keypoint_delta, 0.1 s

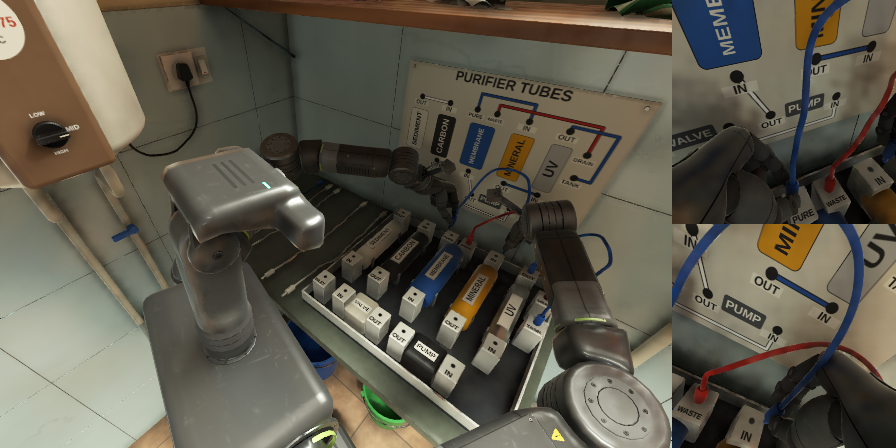R 432 521 535, -5 98 20, 71 -11 69, 5, tips 16 38 124, 25 60 125, 7 55 125, -10 43 56, -22 42 51. L 316 523 640, 37 86 -35, -69 0 -72, 2, tips 17 -35 124, 16 -59 125, 6 -45 62, -10 -44 55, -22 -42 50. Base. Camera 1569, 0 65 76, 100 0 0

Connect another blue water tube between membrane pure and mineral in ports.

R501505499503499503496500496t501518493i498491497m499493496r500500500l500500500 L501504500503500503496500496t501488496i502511496m500500500r500500500l500500500 B500500500
